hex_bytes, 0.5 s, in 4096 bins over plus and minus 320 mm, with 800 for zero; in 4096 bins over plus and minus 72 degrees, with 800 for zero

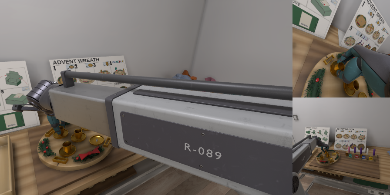R -306 425 535, -1 100 0, -18 0 98, 20, tips 10 30 121, 24 64 123, 6 68 123, -8 29 64, -17 31 56. Base. Camera 493, 4 43 90, 100 -10 0

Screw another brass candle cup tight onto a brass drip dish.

8058058087FD7FEA3BFD38038267E67FF7EB7F87FA7D07E4800800800800800800800800800
